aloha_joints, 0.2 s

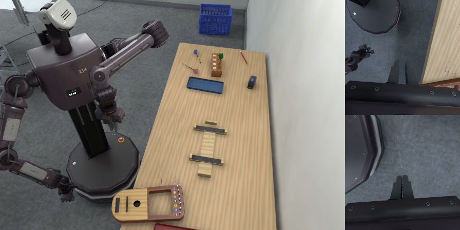R joints 44 40 -125 76 -19 -20 -117, 255 -274 413, 1 0 -100, 88 -48 1, 2. L joints 131 23 -106 121 -72 32 142, 366 46 975, 1 0 -100, 71 70 1, 12. Torso joints 633. Camera 1104 -138 1879, -55 37 -75, 56 83 1
[2.285, 0.409, -1.852, 2.104, -1.249, 0.552, 2.471, 0.11, 0.774, 0.702, -2.182, 1.326, -0.328, -0.356, -2.043, 0.01, 0.633]

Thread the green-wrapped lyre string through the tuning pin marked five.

[2.300, 0.434, -1.871, 2.119, -1.244, 0.555, 2.457, 0.11, 0.850, 0.793, -2.141, 1.462, -0.416, -0.388, -1.972, 0.05, 0.633]
